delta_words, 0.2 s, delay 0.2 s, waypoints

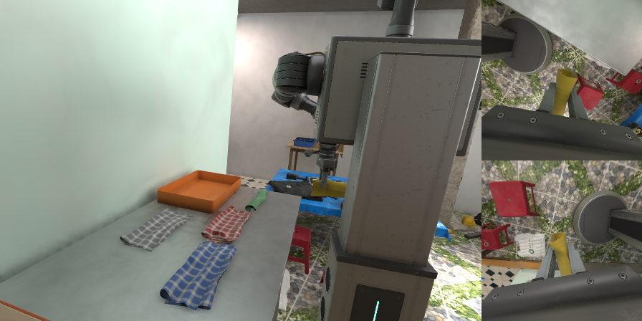R 563 310 1060, 0 100 0, -4 0 -100, 24. L 378 310 1069, 0 100 0, 4 0 100, 24. Base. Camera 452, 2 21 98, 100 -8 0

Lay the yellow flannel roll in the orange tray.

R right 0 tipaway 0 close 2 L right 0 tipaway 0 close 2 B518500499
